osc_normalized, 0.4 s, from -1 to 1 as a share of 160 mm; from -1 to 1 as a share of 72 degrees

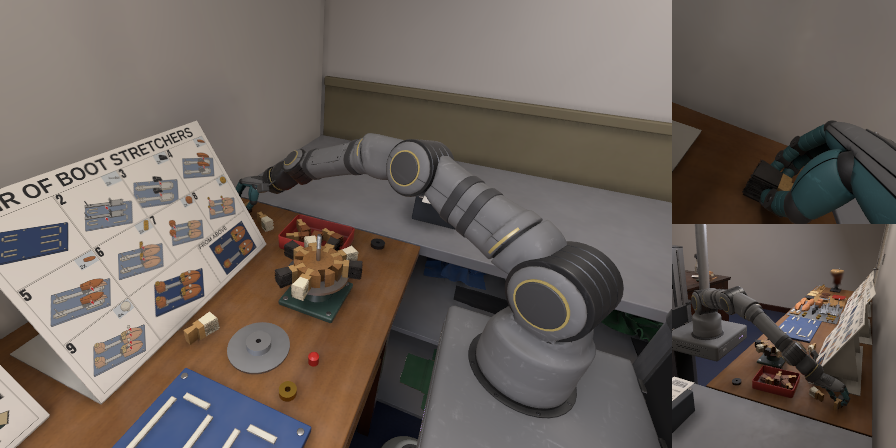R 716 -223 26, 34 23 -91, 90 -36 24, 13, tips 13 26 104, 20 52 105, 6 51 105. Base. Camera 209 430 486, 30 -80 -53, -92 -38 6

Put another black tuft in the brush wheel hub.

[-0.298, 0.030, 0.330, 0.000, 0.000, 0.150, 1.00, 0.000, 0.000, 0.000, 0.000, 0.000, 0.000, 0.000, 0.000, 0.000, 0.000, 0.000, 0.000]
